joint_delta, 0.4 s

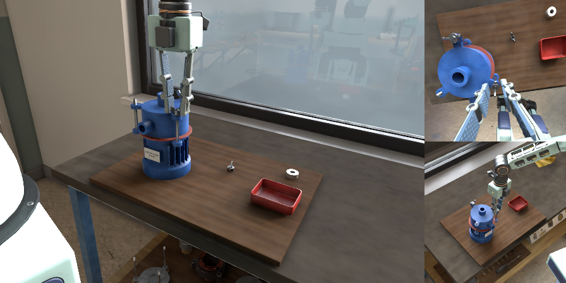R joints 17 48 65 106 -50 61 -134, 449 235 214, 1 0 -100, 38 -93 0, 27. Torso joints 438. Base. Camera 58 -273 423, 64 64 -42, 72 -69 4

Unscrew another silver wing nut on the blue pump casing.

R440430392499601441988522 B500500500
